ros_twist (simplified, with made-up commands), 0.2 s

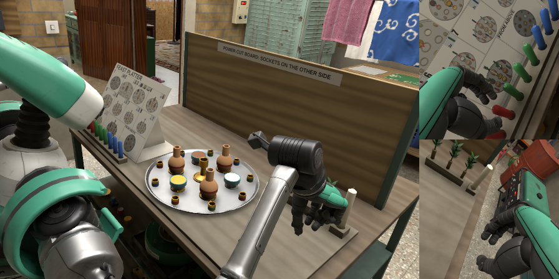R 448 -460 207, -1 0 -100, 99 -12 -1, 23, tips 15 28 124, 24 66 125, 6 66 125, -10 40 66, -22 39 59. L 407 511 105, 0 0 -100, -81 58 0, 27, tips 15 -26 125, 24 -68 126, 6 -68 125, -10 -40 66, -21 -39 60. Base. Camera -29 -672 620, 61 65 -45, 75 -65 7

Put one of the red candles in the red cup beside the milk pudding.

right_twist: {linear: {x: 0.000, y: 0.000, z: 0.000}, angular: {x: 0.00, y: 0.00, z: 0.00}}
right_gripper: {position: 0.023}
right_thumb: {thumb_x: 0.000, thumb_y: 0.000, thumb_z: 0.000}
right_index: {index_x: 0.000, index_y: 0.000, index_z: 0.000}
right_middle: {middle_x: 0.000, middle_y: 0.000, middle_z: 0.000}
right_ring: {ring_x: 0.000, ring_y: 0.000, ring_z: 0.000}
right_little: {little_x: 0.000, little_y: 0.000, little_z: 0.000}
left_twist: {linear: {x: 0.000, y: 0.000, z: -0.099}, angular: {x: 0.00, y: 0.00, z: 0.00}}
left_gripper: {position: 0.018}
left_thumb: {thumb_x: 0.001, thumb_y: -0.029, thumb_z: -0.001}
left_index: {index_x: -0.001, index_y: 0.030, index_z: -0.001}
left_middle: {middle_x: 0.000, middle_y: 0.026, middle_z: 0.000}
left_ring: {ring_x: 0.000, ring_y: 0.000, ring_z: 0.000}
left_little: {little_x: 0.000, little_y: 0.000, little_z: 0.000}
cmd_vel: {linear: {x: 0.000, y: 0.000}, angular: {z: 0.00}}
